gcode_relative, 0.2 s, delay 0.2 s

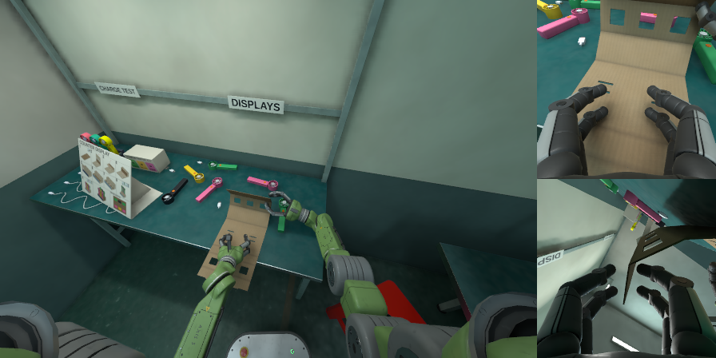R 623 -15 126, 40 90 17, -73 43 -53, 28, tips 19 -22 147, 18 22 146, -18 23 146, -18 -22 147. L 480 129 30, 83 -5 -55, -6 -100 0, 56, tips 18 36 147, 18 -36 147, -18 -36 146, -18 37 147. Base. Camera 110 -2 766, 71 -1 -70, -2 -100 0

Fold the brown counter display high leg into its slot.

T1 G91 G1 X0.0 Y0.0 Z0.0 A0.0 B0.0 C0.0 S19.0
T1 M100 (thumb) 0.0 2.0 0.0
T1 M100 (index) 0.0 -2.0 0.0
T1 M100 (middle) 0.0 -2.0 0.0
T1 M100 (ring) 0.0 2.0 0.0
T2 G91 G1 X0.0 Y0.0 Z0.0 A0.0 B0.0 C0.0 S56.0
T2 M100 (ring) 0.0 -1.2 -0.8
